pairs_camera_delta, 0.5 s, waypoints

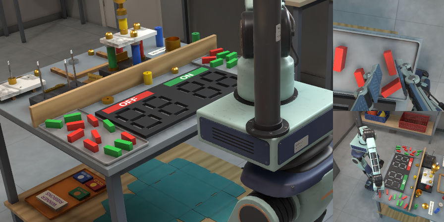R 352 -191 1907, 8 90 43, 91 11 -40, 30. Base. Camera 750, -8 -90 -43

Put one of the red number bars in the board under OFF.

position x=+4 y=+24 z=+7 rotation rx=+0.0 ry=-0.1 rz=+0.0 grip=-21
